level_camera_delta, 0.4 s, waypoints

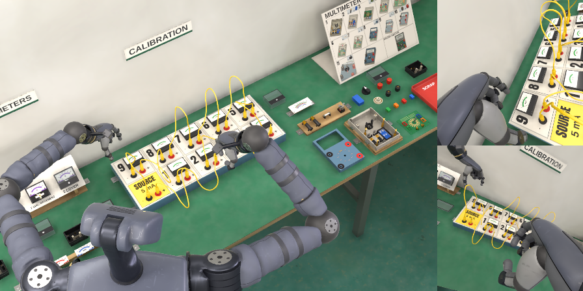R -76 1519 1175, -19 98 -8, -41 0 91, 14, tips 17 27 106, 18 67 107, 6 43 74, -10 41 66, -22 39 59. L -462 1703 1394, 23 97 -6, -24 0 -97, 50, tips 15 -2 124, 15 -92 125, 6 -44 74, -10 -40 66, -22 -39 59. Base. Camera 1894, -5 78 63, 100 6 0

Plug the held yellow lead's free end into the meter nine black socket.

R500500500500500500499t500499500m500500500r500500499l500500500 L496437494500500500501t500500500i500500500m500500500l500500499 B500500500
